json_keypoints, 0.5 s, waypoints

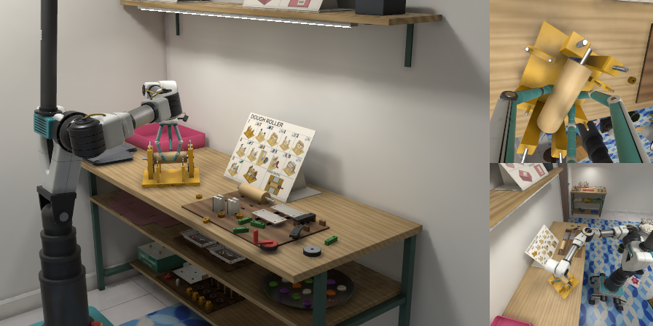R 577 182 900, -12 -18 -98, -56 -80 22, 39, tips 0 -46 200, 14 8 199, -14 8 201. Base. Camera -722 -2021 1663, 58 76 -29, 79 -61 -1
{"arm": {"points": [591.6, 204.6, 1017.4, 594.0, 206.2, 893.8, 560.6, 158.8, 906.9], "thumb": [0.0, -46.0, 200.1], "index": [13.8, 7.8, 199.5], "middle": [-14.0, 8.4, 200.5]}, "base": [0.0, 0.0, 0.000]}

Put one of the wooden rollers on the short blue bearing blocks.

{"arm": {"points": [593.2, 201.0, 1015.9, 589.7, 198.1, 894.0, 565.0, 162.1, 903.7], "thumb": [0.0, -31.7, 199.1], "index": [13.6, 0.8, 198.2], "middle": [-12.9, -1.4, 198.6]}, "base": [-0.1, 0.0, 0.000]}
